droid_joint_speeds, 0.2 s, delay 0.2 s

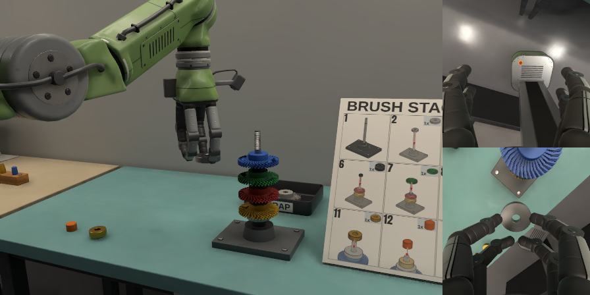R joints 30 -1 79 37 115 154 -120, 480 -427 182, 0 0 -100, -91 -42 0, 38, tips 18 -27 147, 18 27 146, -18 10 142, -18 -11 142. L joints -4 -61 95 84 106 164 -160, 345 177 166, 0 0 -100, 0 -100 0, 126, tips 18 74 147, 18 -74 147, -18 -74 147, -18 74 147. Torso joints 740. Base. Camera -233 -551 360, 97 11 -23, 11 -99 -4

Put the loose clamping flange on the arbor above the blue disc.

[0.22, 0.74, -0.19, -0.58, 0.08, -0.11, -0.38, 0.82, 0.000, 0.000, 0.000, 0.000, 0.000, 0.000, 0.000, 0.000, 0.000, 0.000, 0.000, 0.000, 0.00, 0.05, -0.09, 0.03, 0.02, -0.02, 0.02, 0.00, 0.000, 0.000, 0.000, 0.000, 0.000, 0.000, 0.000, 0.000, 0.000, 0.000, 0.000, 0.000, 0.014, 0.000, 0.000, 0.00]
